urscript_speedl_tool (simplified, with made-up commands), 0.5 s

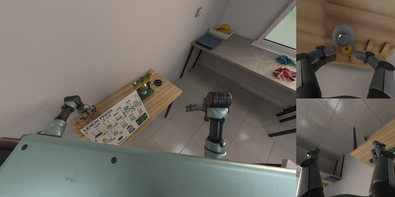R 329 579 278, 15 96 26, -98 12 13, 126, tips 0 -75 146, 12 74 147, -12 74 147. L -496 796 334, 0 100 0, -63 0 -77, 42, tips 0 30 130, 12 -29 131, -12 -29 131. Base. Camera 842, 0 85 53, 100 0 0

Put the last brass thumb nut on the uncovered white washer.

right: speedl(in_tool([0.000, 0.000, 0.000, 0.00, 0.00, 0.00]), a=5)
right: rq_move(0)
right: set_thumb([0.000, 0.000, 0.000])
right: set_index([0.000, 0.000, 0.000])
right: set_middle([0.000, 0.000, 0.000])
left: speedl(in_tool([-0.001, 0.002, 0.061, 0.00, 0.00, 0.00]), a=5)
left: rq_move(169)
left: set_thumb([0.000, 0.000, 0.000])
left: set_index([0.000, 0.000, 0.000])
left: set_middle([0.000, 0.000, 0.000])
set_base([0.000, 0.000, 0.000])
